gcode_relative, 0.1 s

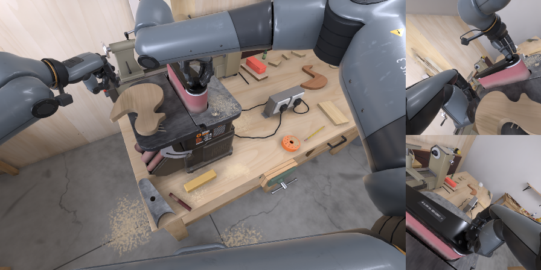R 606 -44 1211, 0 1 -100, 40 -92 0, 19, tips 11 29 123, 25 67 125, 6 62 125, -13 57 121. L 583 199 1233, 34 -24 -91, -74 53 -42, 0, tips 23 -44 81, 24 -48 124, 6 -44 75, -13 -40 67. Base. Head -7 54. Camera 120 -9 1580, 58 -7 -81, -12 -99 0

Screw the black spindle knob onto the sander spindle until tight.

T1 G91 G1 X0.0 Y0.0 Z0.0 A0.0 B0.0 C0.0 S28.4
T1 M100 (thumb) 2.0 -5.1 0.0
T1 M100 (index) 1.2 5.6 0.0
T1 M100 (middle) 0.0 8.8 0.0
T1 M100 (ring) -1.1 6.9 0.0
